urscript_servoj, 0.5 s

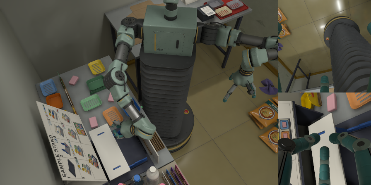R joints 93 5 -127 62 149 -141 37, 526 -231 190, -27 -74 -61, 22 57 -79, 19, tips 0 -17 147, 15 9 146, -15 8 147. L joints 113 73 -86 124 -121 137 -41, 344 360 378, 0 0 -100, 72 -70 -1, 142, tips 0 82 147, 71 -41 147, -71 -41 147. Torso joints 454. Base. Camera 1134 36 1419, -57 -12 -82, -15 99 -4
servoj([1.6192, 0.0958, -2.2140, 1.0888, 2.6077, -2.4524, 0.6471]) # right
rq_move(222) # right
set_thumb([0.000, -0.017, 0.147]) # right
set_index([0.015, 0.009, 0.146]) # right
set_middle([-0.015, 0.008, 0.147]) # right
servoj([1.9706, 1.2681, -1.4995, 2.1702, -2.1137, 2.3933, -0.7142]) # left
rq_move(0) # left
set_thumb([0.000, 0.082, 0.147]) # left
set_index([0.071, -0.041, 0.147]) # left
set_middle([-0.071, -0.041, 0.147]) # left
set_torso([0.454])
set_base([0.000, 0.000, 0.0000])

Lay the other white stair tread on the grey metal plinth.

servoj([1.6059, 0.1586, -2.1002, 0.8939, 2.8375, -2.2879, 0.9488]) # right
rq_move(221) # right
set_index([0.015, 0.009, 0.147]) # right
set_middle([-0.015, 0.009, 0.147]) # right
servoj([1.9693, 1.2686, -1.4987, 2.1715, -2.1131, 2.3925, -0.7126]) # left
set_base([0.000, 0.000, 0.0001])
